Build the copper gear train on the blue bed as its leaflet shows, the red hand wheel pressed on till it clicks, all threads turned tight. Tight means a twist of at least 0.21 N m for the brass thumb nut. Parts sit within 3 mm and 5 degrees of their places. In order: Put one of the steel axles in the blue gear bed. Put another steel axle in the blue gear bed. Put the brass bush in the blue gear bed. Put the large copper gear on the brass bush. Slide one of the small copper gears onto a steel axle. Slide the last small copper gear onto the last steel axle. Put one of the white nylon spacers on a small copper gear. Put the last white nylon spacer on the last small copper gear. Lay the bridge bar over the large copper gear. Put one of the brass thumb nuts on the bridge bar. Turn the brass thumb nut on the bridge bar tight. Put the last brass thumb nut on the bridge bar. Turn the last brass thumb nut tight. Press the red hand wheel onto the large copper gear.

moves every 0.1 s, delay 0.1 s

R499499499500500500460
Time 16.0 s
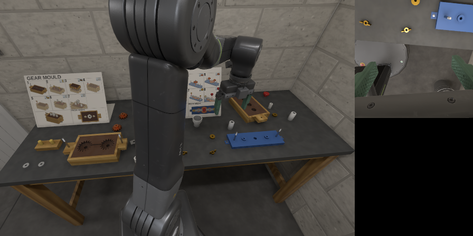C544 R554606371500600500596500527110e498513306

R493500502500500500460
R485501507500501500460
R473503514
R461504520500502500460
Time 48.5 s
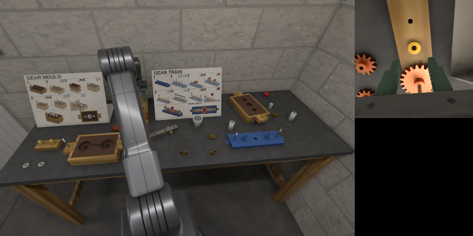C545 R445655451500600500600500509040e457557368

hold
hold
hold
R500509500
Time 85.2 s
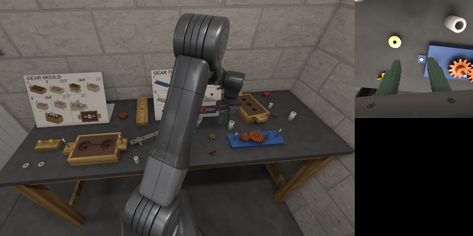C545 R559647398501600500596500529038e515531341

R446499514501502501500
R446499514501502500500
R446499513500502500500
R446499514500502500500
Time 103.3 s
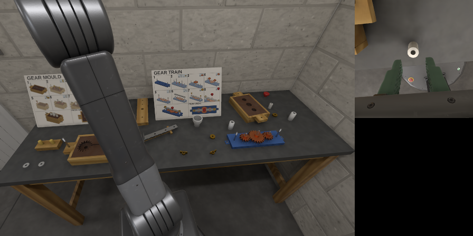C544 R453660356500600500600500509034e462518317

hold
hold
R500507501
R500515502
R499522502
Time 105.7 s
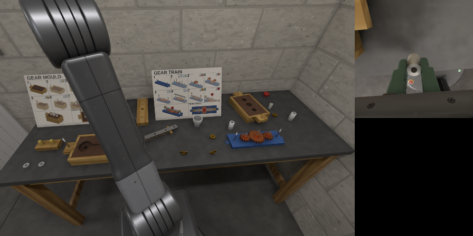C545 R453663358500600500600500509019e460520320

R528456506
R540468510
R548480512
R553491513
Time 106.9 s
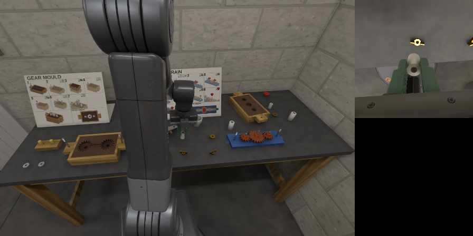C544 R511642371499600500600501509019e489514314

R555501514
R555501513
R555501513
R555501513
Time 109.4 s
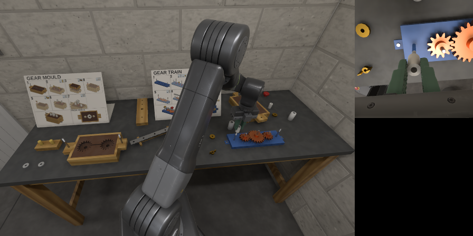C545 R579650387500600500600500509019e524534339

R499506499
R499506499
R499506499
hold
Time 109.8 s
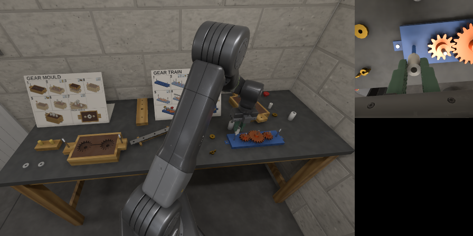C545 R579653387500600500600500509019e525535340

hold
R500499499
hold
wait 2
R499504500
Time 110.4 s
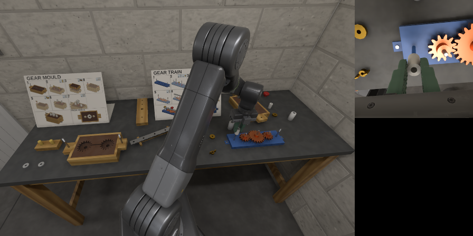C545 R579654387500600500600500509019e525536341

R499509500
R499511500
R499511499
R499513499
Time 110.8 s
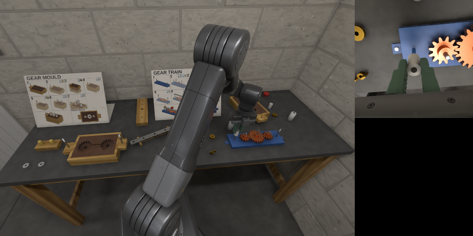C545 R579658387500600500600500509019e526537342

R499515499
R499516499
R499516499
R500512499
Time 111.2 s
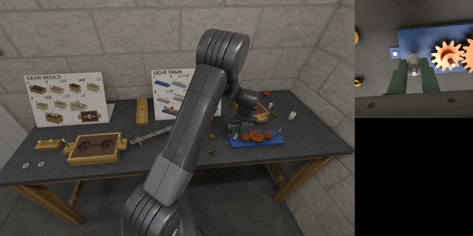C545 R579664387500600500600500509019e528540345

R500509499
hold
R499502499
hold
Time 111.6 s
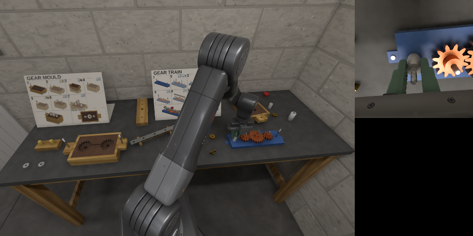C544 R579668387500600500600500509019e530542347

hold
R499502499500500500516
hold
hold
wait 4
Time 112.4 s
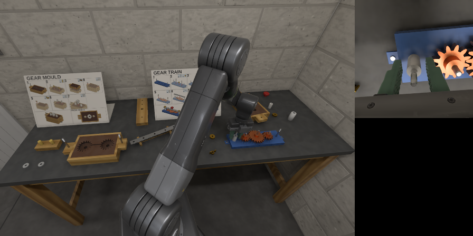C545 R579669387500600500600500509035e530543347

hold
hold
R499490499
R499479499
R499466499
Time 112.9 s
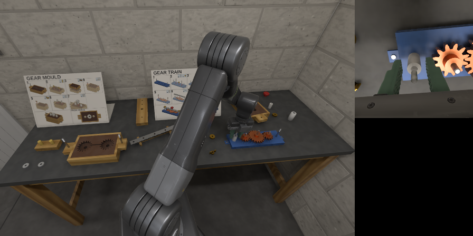C545 R579666387500600500600500509035e529542346

R497459499
R486461499
R472470499
R459484499
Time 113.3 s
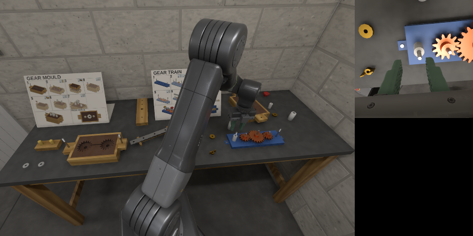C545 R575650387500600500600500509035e523534340

R452495500
R451500500
R454500499
R465499499
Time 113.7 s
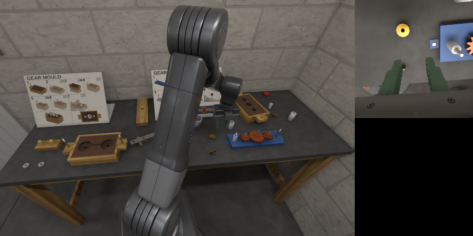C545 R555648388501600500600499509035e512527336

R477499499
R488499499
hold
hold
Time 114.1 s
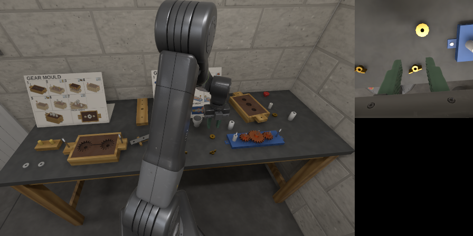C545 R546648388501600500600500509035e506525334

hold
B500498500
B499493500
R500500499 B499486500
B498479500
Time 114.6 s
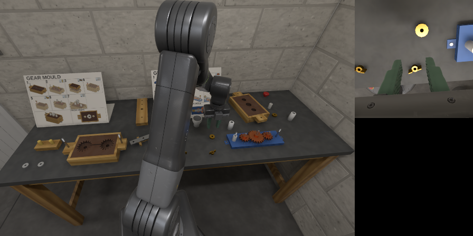C545 R547648388500600500600500509035e507525334

B498472500
B497465500
B496458500
B496452500
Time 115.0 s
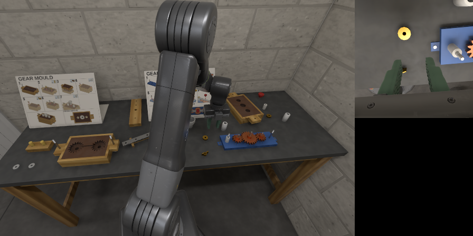C545 R547648388500600500600500509035e507525334

B496447500
B495443499
B494439499
B494435500
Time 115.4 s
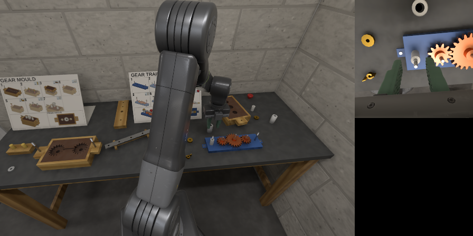C545 R546648387500600500600500509035e506525334

B495433500
B495431500
B494429500
B493428500
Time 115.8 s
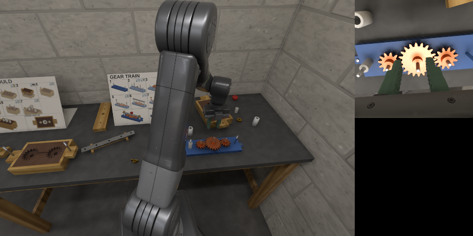C545 R546648388500600500600500509035e506525334

B494429499
B494431499
B494433500
B494435500
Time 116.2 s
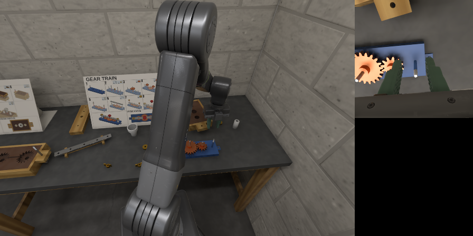C545 R546648387500600500600500509035e506525334

B495438500
B495442500
B496446500
B496452500
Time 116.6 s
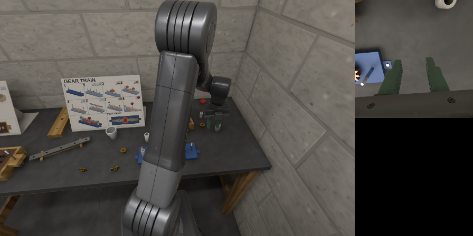C545 R546648387500600500600500509035e506525334

B496458500
B497464500
B498470500
B498477500
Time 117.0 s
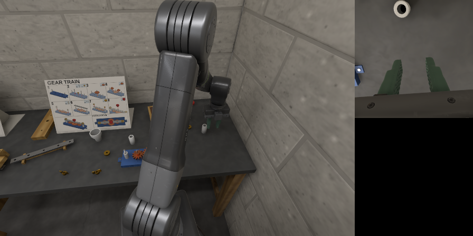C545 R546648388500600500600500509035e506525334

B498485500
B499492500
hold
hold
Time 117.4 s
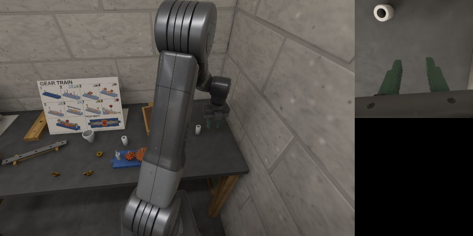C545 R546648387500600500600500509035e505525334

hold
hold
R495500506
R488500515
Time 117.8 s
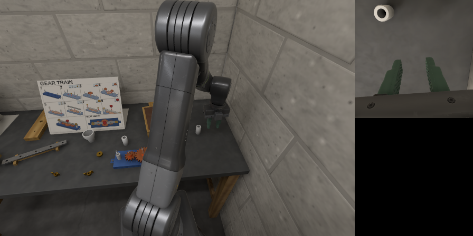C545 R546648388500600500600500509035e506525334

R480500526
R475500533
R472500538
R471500540
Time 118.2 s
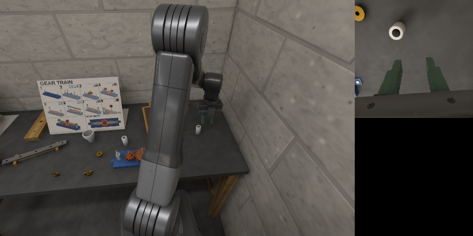C545 R539648398500600499600500509035e503527340

R470501540
R470501539
R471503539
R472506538
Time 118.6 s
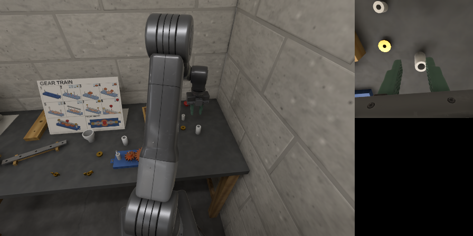C545 R528649414500600499600500509035e497533349

R475514534
R479520528
R487521517
R494518506
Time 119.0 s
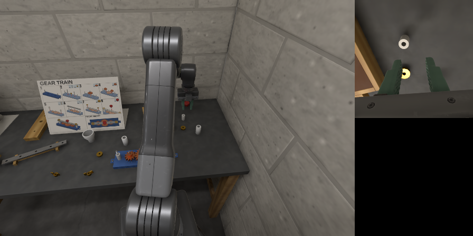C545 R516655431500600499600500509035e492542360

R498509501
R499502499
hold
hold
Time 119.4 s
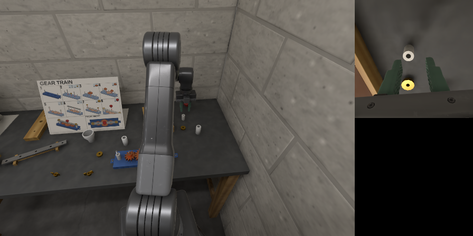C545 R514660433500600499600500509035e492545363

R497506499
R495514498
R494521498
R495523498
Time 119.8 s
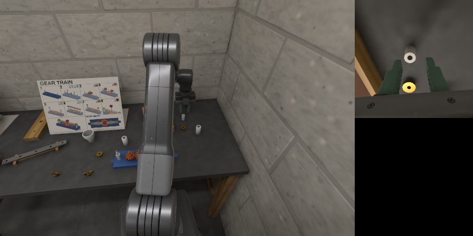C545 R513662433500600500600500509035e491546364

R497519498
R499514498
hold
R499501499
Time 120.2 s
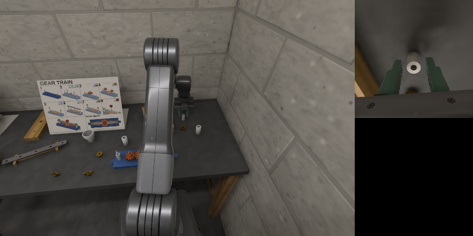C545 R512672433500600499600500509035e491551368

hold
R500499499501499500466
hold
R500499499500500500500
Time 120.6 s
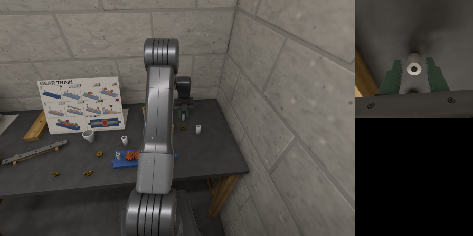C545 R512672433500600500600500509035e491551368

hold
hold
hold
hold
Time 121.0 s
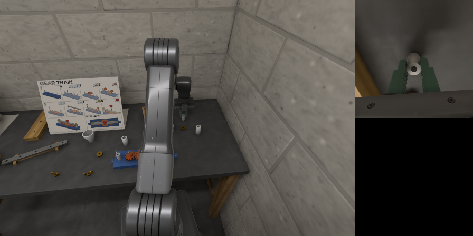C545 R512672433500600500600500509018e491551368

hold
R499490499
R499479499
R499466498
R499457496
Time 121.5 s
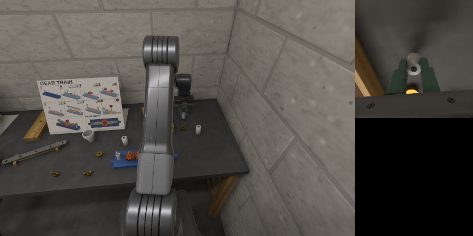C545 R512667433500600500600500509018e491548366

R497453488
R494456479
R490465467
R488476458
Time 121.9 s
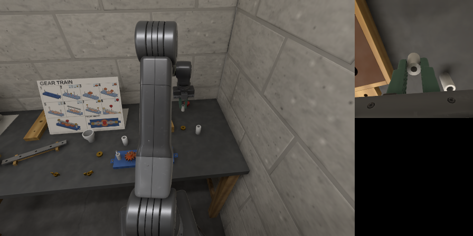C545 R510648426500600500600500509018e490537355

R487487453
R486494451
R486498450
R486499450
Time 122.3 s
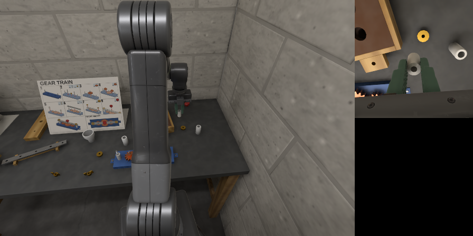C545 R504643406500600500600500509018e487525339

R486499450
R486499450
R486500450
R486502451
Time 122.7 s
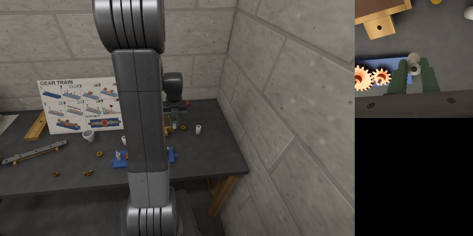C545 R498643385500600500600500509018e484518324

R487507454
R489512459
R492515472
R496515487
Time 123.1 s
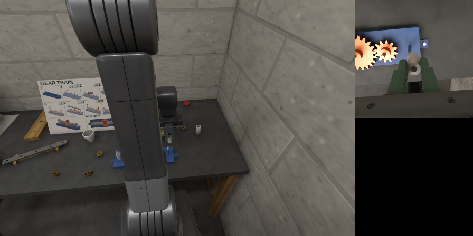C544 R493647366500600500600500509018e482514313

R499510496
hold
hold
hold
hold
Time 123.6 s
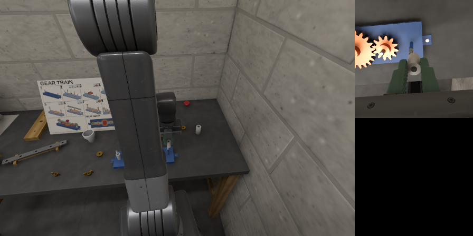C544 R492650364500600500600500509018e482514314

hold
R500500500
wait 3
R498500501
R495500502
R496500502
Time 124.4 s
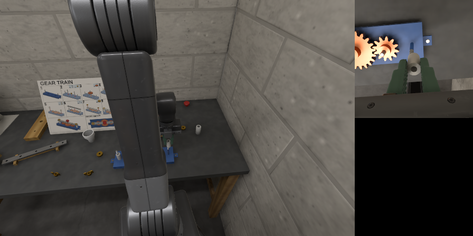C544 R492650365500600500600500509018e482515315

hold
hold
hold
R500501499
R499503499
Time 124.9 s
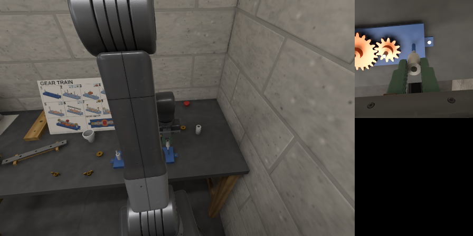C544 R491650366500600500600500509018e481515315

R499505499
R500506499
R500506499
R500506500
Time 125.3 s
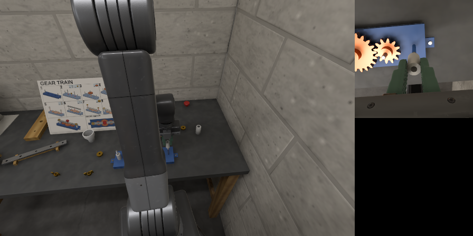C544 R491653365500600500600500509018e481515317

R500504500
hold
hold
R500504499
